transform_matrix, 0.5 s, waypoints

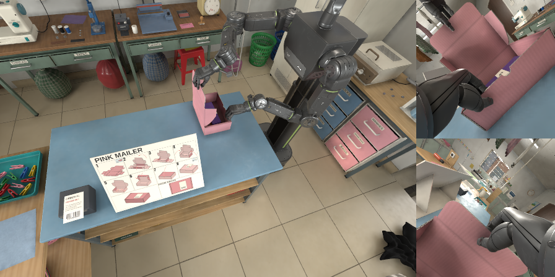R 656 10 1094, 30 2 -95, 95 8 30, 0, tips 13 29 105, 17 40 105, 4 41 103, -11 39 103, -24 40 92. L 487 62 880, 42 -6 -90, -89 13 -43, 0, tips 13 -33 104, 17 -45 105, 3 -42 105, -10 -41 103, -24 -43 92. Base. Camera 870 713 1777, -21 -50 -84, -95 30 6
right matrix: -0.078 0.951 0.300 0.656 0.997 0.076 0.020 0.010 -0.004 0.301 -0.954 1.094; gripper: 0.000; thumb: 0.013 0.029 0.105; index: 0.017 0.040 0.105; middle: 0.004 0.041 0.103; ring: -0.011 0.039 0.103; little: -0.024 0.040 0.092
left matrix: -0.143 -0.894 0.424 0.487 -0.990 0.128 -0.064 0.062 0.003 -0.428 -0.904 0.880; gripper: 0.000; thumb: 0.013 -0.033 0.104; index: 0.017 -0.045 0.105; middle: 0.003 -0.042 0.105; ring: -0.010 -0.041 0.103; little: -0.024 -0.043 0.092
base: 0.000 0.000 0.000

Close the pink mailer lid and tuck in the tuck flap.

right matrix: -0.069 0.770 0.634 0.635 0.998 0.055 0.043 0.011 -0.002 0.635 -0.772 1.085; thumb: 0.019 0.068 0.081; index: 0.015 0.021 0.094; middle: 0.004 0.035 0.100; ring: -0.009 0.033 0.100; little: -0.022 0.038 0.091
left matrix: -0.135 -0.897 0.421 0.488 -0.991 0.120 -0.062 0.062 0.005 -0.425 -0.905 0.873; thumb: 0.015 -0.053 0.096; index: 0.017 -0.034 0.100; middle: 0.004 -0.035 0.102; ring: -0.010 -0.036 0.100; little: -0.021 -0.039 0.091
